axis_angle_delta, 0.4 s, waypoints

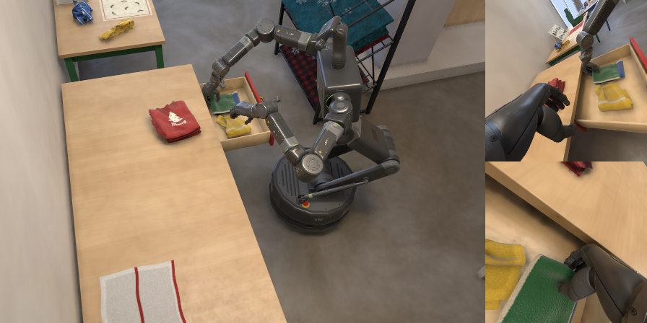R 623 -180 702, -31 -7 -95, 93 19 -32, 25, tips 15 27 124, 21 67 125, 4 67 125, -13 67 122, -27 70 109. L 486 154 922, 15 -15 -98, -71 68 -21, 39, tips 15 -20 124, 21 -74 125, 4 -74 125, -13 -75 122, -28 -77 109. Base. Camera 598 1560 2383, -6 -62 -78, -100 2 6

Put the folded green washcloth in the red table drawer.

right position: 0.6 0.1 0.3; rotation: 0.24 -0.97 -0.04 3.2; gripper: 3.7; thumb: 0.0 -0.6 0.0; index: 0.0 0.7 0.0; middle: 0.0 0.7 0.0; ring: 0.0 0.7 0.0; little: 0.0 0.6 0.0
left position: 0.0 0.0 0.0; gripper: 4.0; thumb: 0.0 0.0 0.0; index: 0.0 0.0 0.0; middle: 0.0 0.0 0.0; ring: 0.0 0.0 0.0; little: 0.0 0.0 0.0
base: 0.0 0.0 0.0
